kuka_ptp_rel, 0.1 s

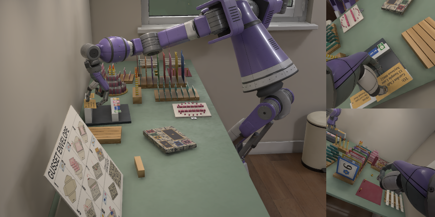R joints 134 97 -95 129 104 -57 -4, 394 -279 282, 2 14 -99, 81 58 10, 0, tips 33 78 94, 29 110 121, 5 40 64, -10 38 59. L joints 93 18 76 56 -62 -101 154, 447 592 84, 35 34 -87, 62 62 49, 31, tips 14 -23 124, 24 -70 125, 6 -68 124, -10 -40 66. Torso joints 414. Base. Camera -805 1774 730, 55 -75 -37, -81 -59 -1

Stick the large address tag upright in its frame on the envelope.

L: PTP_REL {A1 -0.77, A2 -1.89, A3 0.19, A4 4.17, A5 1.09, A6 1.17, A7 -1.78}
L: GRIP(32.5)
